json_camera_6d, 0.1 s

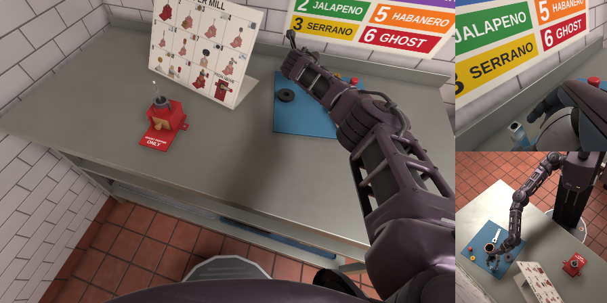R 244 -312 712, -15 -35 93, 98 -15 10, 21, tips 13 16 105, 12 62 106, 5 37 62, -8 34 55, -18 33 50. Base. Head -2 57. Camera 513, 0 -54 -84
{"arm": {"position": [0.244, -0.312, 0.712], "rotation": [-0.108, -0.925, -0.365, 0.983, -0.154, 0.098], "gripper": 0.021, "thumb": [0.013, 0.016, 0.105], "index": [0.012, 0.062, 0.106], "middle": [0.005, 0.037, 0.062], "ring": [-0.008, 0.034, 0.055], "little": [-0.018, 0.033, 0.050]}, "base": [0.000, 0.000, 0.000], "head": [-0.036, 0.995]}

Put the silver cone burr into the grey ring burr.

{"arm": {"position": [0.240, -0.309, 0.731], "rotation": [-0.109, -0.925, -0.365, 0.983, -0.156, 0.100], "gripper": 0.019, "thumb": [0.013, 0.016, 0.104], "index": [0.012, 0.059, 0.105], "middle": [0.005, 0.036, 0.061], "ring": [-0.008, 0.034, 0.056], "little": [-0.018, 0.033, 0.049]}, "base": [0.000, 0.000, 0.000], "head": [-0.037, 0.994]}
